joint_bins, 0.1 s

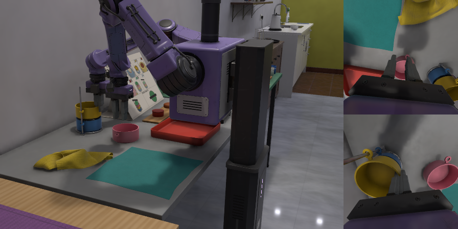R joints 108 15 58 78 -42 -82 -23, 557 -60 104, 0 0 -100, -98 -18 0, 4. L joints 146 9 38 123 -29 -49 -14, 374 71 132, 0 0 -100, 100 -1 0, 27. Torso joints 732. Base. Camera -354 1262 577, 38 -88 -30, -92 -40 1

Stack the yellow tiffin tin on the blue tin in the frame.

127 128 128 128 127 129 128 0 128 128 128 128 128 128 128 73 128 128 128 128
